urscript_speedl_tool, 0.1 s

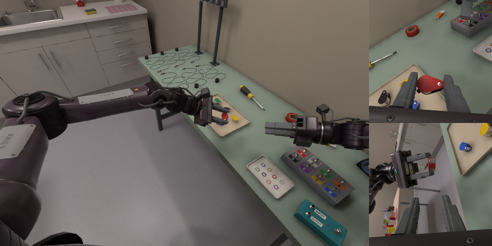R 282 418 366, -87 31 39, 40 89 19, 32. L 153 450 455, 89 46 9, -9 35 -93, 37. Camera 571, 0 73 68, 100 0 0

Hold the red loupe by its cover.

speedl(in_tool([0.004, -0.005, 0.065, 0.00, 0.00, 0.00]), a=5) # right
rq_move(182) # right
speedl(in_tool([0.147, 0.120, 0.083, -0.30, 0.34, 0.37]), a=5) # left
rq_move(181) # left
